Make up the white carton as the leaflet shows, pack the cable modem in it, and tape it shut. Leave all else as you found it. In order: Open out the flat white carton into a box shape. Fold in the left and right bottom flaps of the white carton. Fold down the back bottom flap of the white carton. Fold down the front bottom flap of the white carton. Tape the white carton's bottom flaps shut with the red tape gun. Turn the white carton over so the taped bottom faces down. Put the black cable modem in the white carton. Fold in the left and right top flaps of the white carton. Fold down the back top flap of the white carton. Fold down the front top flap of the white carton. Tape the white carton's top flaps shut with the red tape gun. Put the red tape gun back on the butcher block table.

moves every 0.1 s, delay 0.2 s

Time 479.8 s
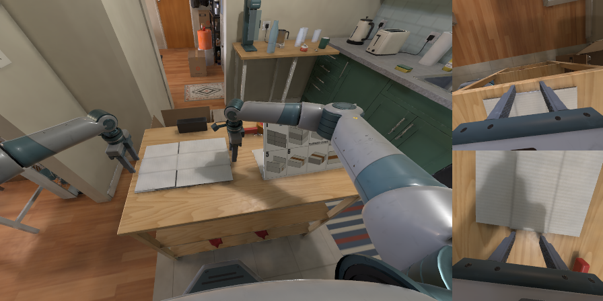C549 R510658381500600500486500599065e585576345 L391658365500600500487500599065e356574288 E492548

hold
hold
R499501498 L503500499
R497499498 L505499498500499500500
R492499497 L510498499
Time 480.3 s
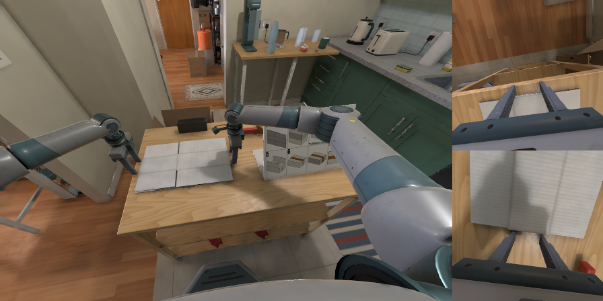C549 R510660382500600500486500599065e585576345 L391660365500600500487500599065e357575289 E492548

R488498497 L514498500
R490498497 L512498500
R494498498 L508497500
L508492500
L508485500
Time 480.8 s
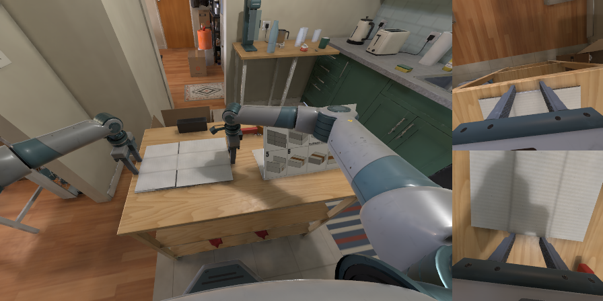C549 R508660381501600500486500599065e583576345 L393660365499600500486500599065e357575289 E492548

L508475501
L509468501
R492498497 L510460501e499483504
R490498497 L510454501e499479505
R484498496 L509448501
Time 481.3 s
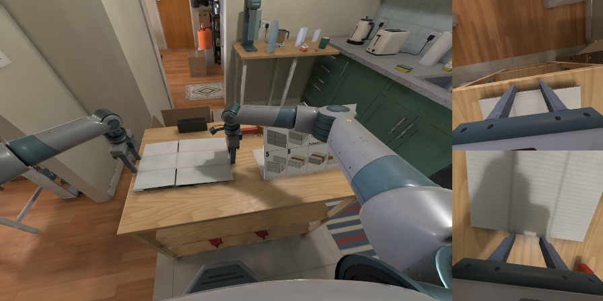C549 R508660381502600500486500599065e583576345 L393653365498600500486500599065e357572289 E492548

R479498495 L508444500
R472498494 L507442500
R466498493 L507444500
R459498493 L508450500
R454498492 L511459500
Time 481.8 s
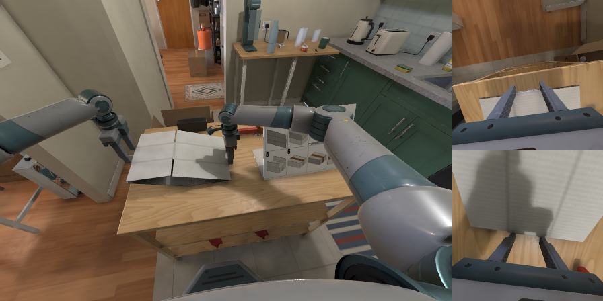C549 R503660380502600500486500599065e578577346 L393633365498600500486500599065e355562290 E492548

R451498491e461504503 L515472501
R447498491499500506500e464504502 L522485502
R445498490498500513500e477508500 L531498504
R441497489497500521500 L542511505
R500501501500500500500 L500501501500500500500
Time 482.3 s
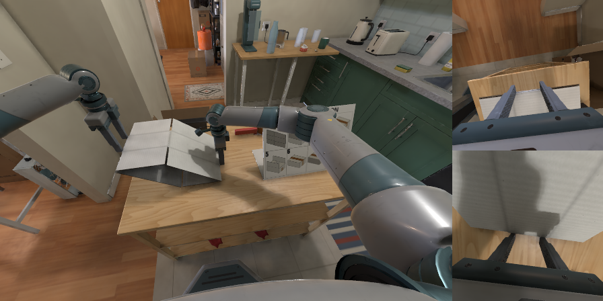C549 R493660380505600501486500599065e567577348 L393617366496600500486500599065e355556292 E492548

R501501501 L495507501 B500500500
hold
hold
hold
hold
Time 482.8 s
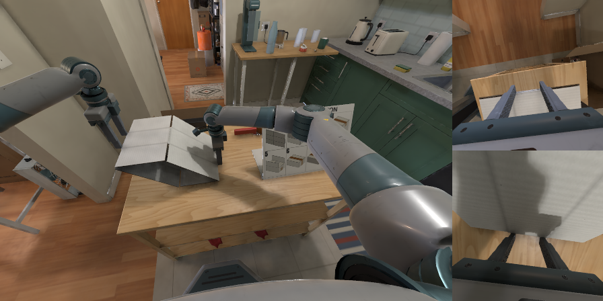C549 R492659380505600501486500599064e567577348 L393615366494600499486500599065e356556293 E492548

L502498499500505498500
L500499500501511498500
L499501500504511499500
L500503500508509499500
L501505499514505499500
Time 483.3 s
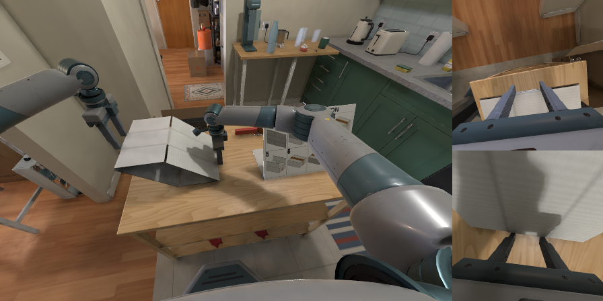C549 R493659380504600501486500599065e568577348 L393615366496600500492500600065e355556291 E492548

L503506499519502499500
L504505498516499499500
L505503498510496499500
L507501499504492499500
L506500499501488498500
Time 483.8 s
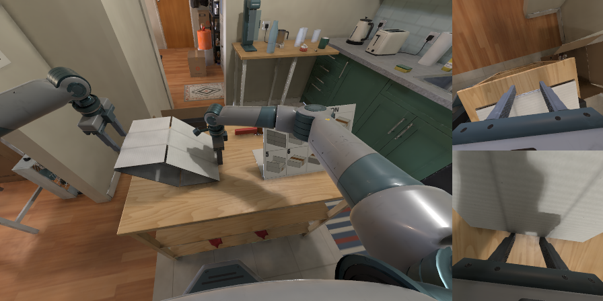C549 R493659380504600501486500599065e568577348 L392617366496598519495481598065e349559281 E492548

L504500498500486498500
L502501497499484498500
L501502497495488497500
L501504498491492496500
L502505499486497495500
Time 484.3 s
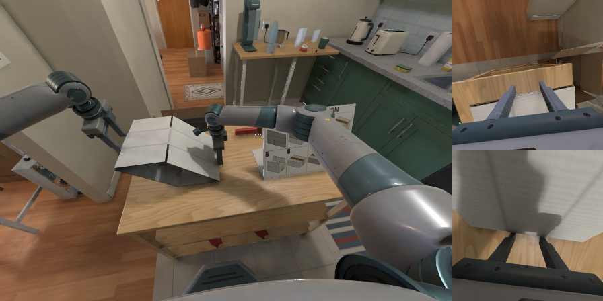C549 R493659380504600501486500599065e568577348 L393617365494598520481479596065e349559282 E492548

L502505500483499494500
L504504501486503495500
L505502501492506497500e511498516
L505500501497509498500
L505499501500509499500
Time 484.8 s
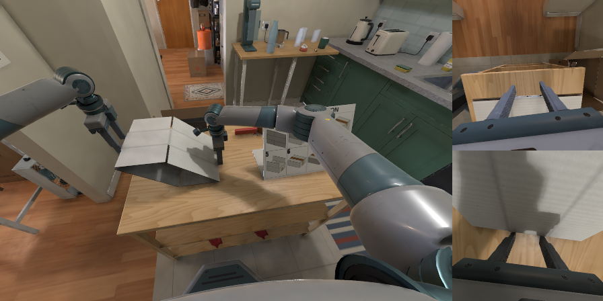C549 R493659380504600501486500599065e568577348 L393620365500600502476499597065e354559289 E492548

L504499500500507499500
L503499500
hold
hold
hold
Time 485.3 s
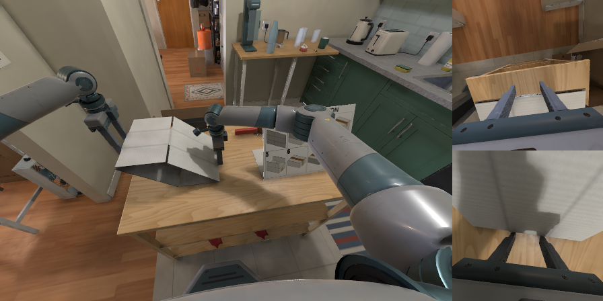C549 R493660380504600501486500599065e568577348 L394620366502600500485500599065e355559290 E492548

R498501500499500503500 L510492502501500501500
R495500500499500504500 L518485504501500502500
R489500499499500505500 L523479505
R484500498 L524479505
R478499496499500507500 L522483503500500501500
R474499494499500511500 L520489502
